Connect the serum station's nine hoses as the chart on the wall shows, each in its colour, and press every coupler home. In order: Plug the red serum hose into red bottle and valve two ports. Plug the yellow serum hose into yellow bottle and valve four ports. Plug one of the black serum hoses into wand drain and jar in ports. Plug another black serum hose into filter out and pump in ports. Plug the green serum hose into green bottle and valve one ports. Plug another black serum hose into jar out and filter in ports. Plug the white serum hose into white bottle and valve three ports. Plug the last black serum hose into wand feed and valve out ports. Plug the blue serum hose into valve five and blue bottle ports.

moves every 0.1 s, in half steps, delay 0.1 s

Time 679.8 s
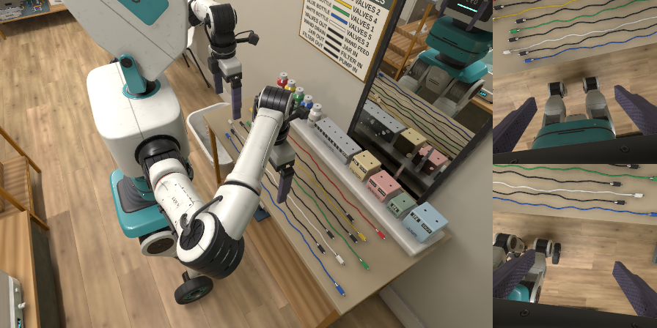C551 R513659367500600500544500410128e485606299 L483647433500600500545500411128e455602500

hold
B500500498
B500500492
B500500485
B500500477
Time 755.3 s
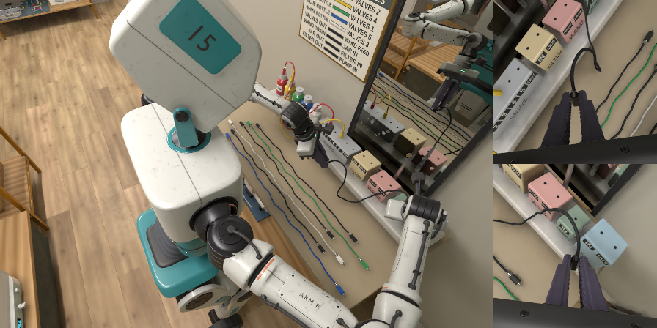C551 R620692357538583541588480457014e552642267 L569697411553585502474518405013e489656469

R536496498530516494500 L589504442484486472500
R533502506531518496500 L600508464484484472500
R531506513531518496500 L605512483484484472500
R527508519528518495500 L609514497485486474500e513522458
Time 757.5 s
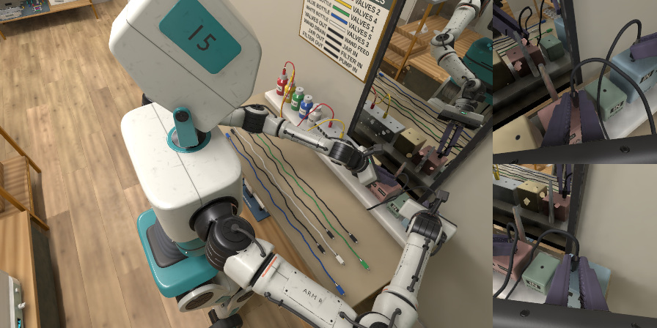C551 R641695369556557560573500431014e555649272 L625703398582557502501501400013e504663434

R500516500 L500516500498500501500
hold
hold
hold
R500522500 L500522500
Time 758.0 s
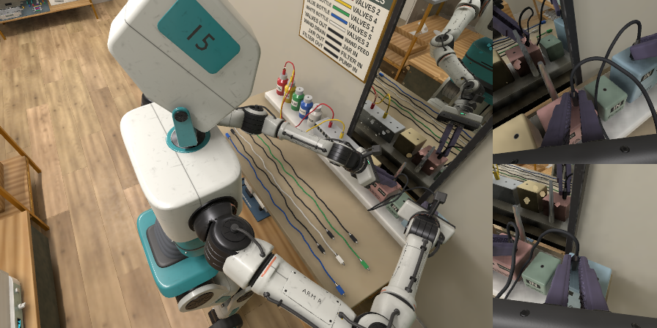C551 R641696369557556560573500431014e555649272 L625703398583556501501500400013e504664434

R500530500 L500530500
R500538500 L500538500
R502542499 L500538500
L501536502
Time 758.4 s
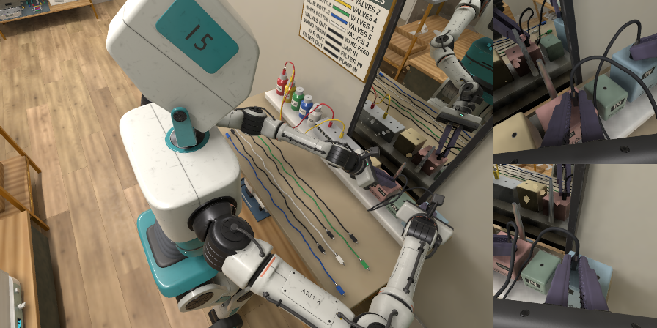C551 R641697369558555561573500431014e555650272 L625705398584555501501500400013e503665433

L501534502
R502524499 L501524502
R500514500 L501514502
R502506499 L500508500
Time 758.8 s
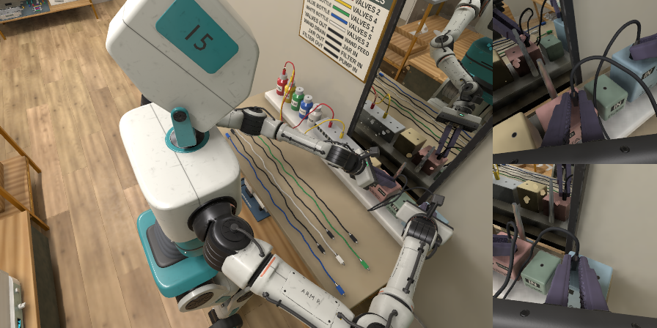C551 R641697369557555561573500431014e555650272 L625705398583555501501500400013e503665433

R502502499 L500504500
L500502500
hold
hold
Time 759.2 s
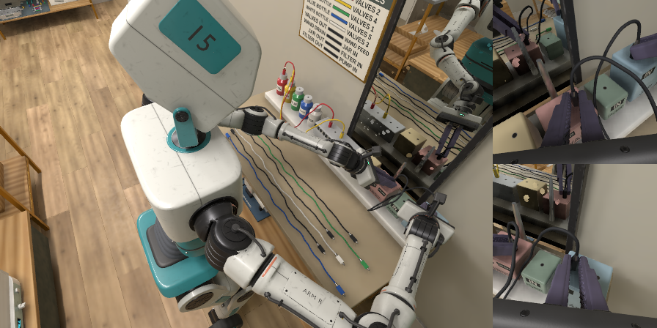C551 R641697369556557560573500431014e555650272 L625705398582557501501500400013e504665433

R500502500500500500514 L500502500501500502515
R500502500500500500510 L500502500501500502510
hold
L500502500500500500500
hold
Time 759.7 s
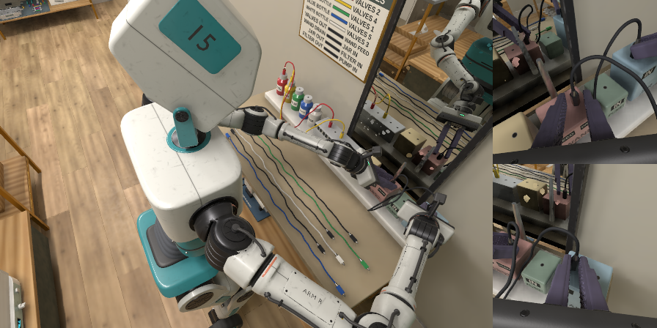C551 R641697369556557560573500431015e555650272 L625705398582557501501500400028e504664433

hold
R493498492 L487498501
R477496475 L466498501e490508539
R465494460492496501500 L437496500502504506500
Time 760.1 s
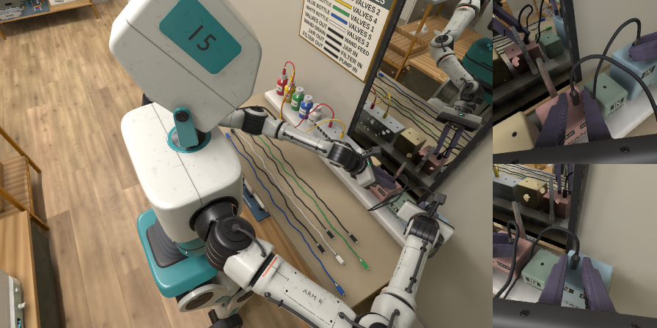C551 R641697369556557560573500431024e554650271 L624705398582557501501500400023e503665434

R459494456480488504500 L409492498509510516500
R457494459472484505500 L390492499515514526500
R458496461467482505500 L385492499518516529500e486476555
R459498458465480505500 L384494502516518530500e488470550
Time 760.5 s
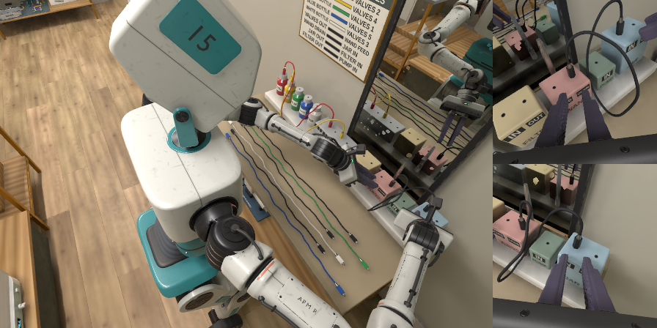C551 R632696360551565556577493437024e550646264 L606704398576565500495506400023e499666448

R461496457466480507500 L385494508517518532500
R462496459466482507500 L387496520517518532500
R460496460466482507500 L392498537517518532500
R458498461466480507500 L404500561517518532500
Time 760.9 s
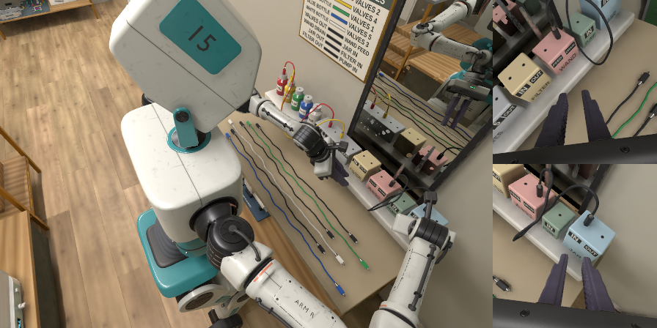C551 R624695350541580544586482452024e548643263 L581702400560580500480516403023e495660459

R457498463466480507500 L415504578518516534500
R453502469465482505500 L426506590520516533500
R450508477465482505500e511486511 L433508596519518531500e464472549
R449514491466482507500 L437508599517518532500e464472545
